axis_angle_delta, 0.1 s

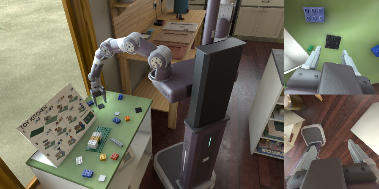R 263 -397 305, 0 0 -100, 0 -100 0, 94. L 406 493 52, -1 0 -100, 12 -99 0, 62. Base. Camera -754 634 945, 74 -30 -60, -41 -91 -5

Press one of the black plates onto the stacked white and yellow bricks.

right position: -0.1 0.0 0.0; rotation: -0.14 -0.97 -0.20 0.1
left position: 1.5 0.1 -0.3; rotation: -0.19 -0.25 0.95 2.1
base: 0.0 0.0 0.0
